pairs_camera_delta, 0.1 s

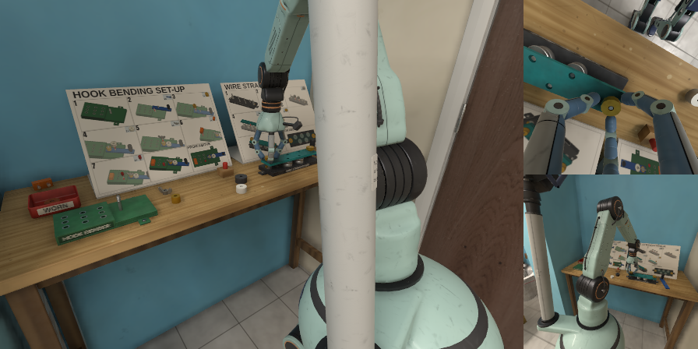R 26 -60 892, -2 91 42, -84 21 -50, 37, tips 0 -27 147, 23 13 147, -23 13 147. Base. Camera 364, 2 -91 -41

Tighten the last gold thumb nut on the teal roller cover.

position x=+0 y=+0 z=+0 rotation rx=-0.1 ry=+0.1 rz=+0.2 grip=+1 thumb thumb_x=+0 thumb_y=+0 thumb_z=+0 index index_x=+1 index_y=+0 index_z=+0 middle middle_x=+0 middle_y=+0 middle_z=+0 | base forward=+0 left=+0 turn_left=+0.0
